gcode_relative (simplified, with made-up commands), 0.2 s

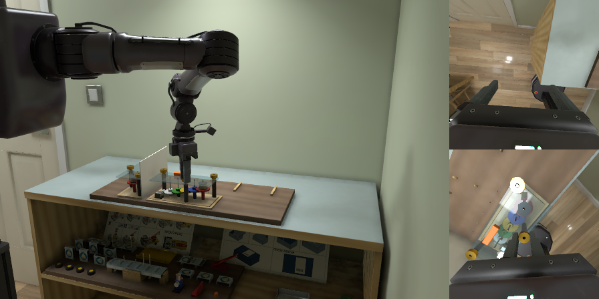R 387 -323 108, 0 0 -100, -74 -67 0, 23. L 480 420 290, 0 0 -100, 0 -100 0, 110. Base. Camera -648 -799 497, 92 31 -25, 32 -95 0

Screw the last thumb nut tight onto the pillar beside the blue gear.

T1 G91 G1 X0.0 Y-0.3 Z-0.2 A0.0 B0.1 C-23.5 S20.2
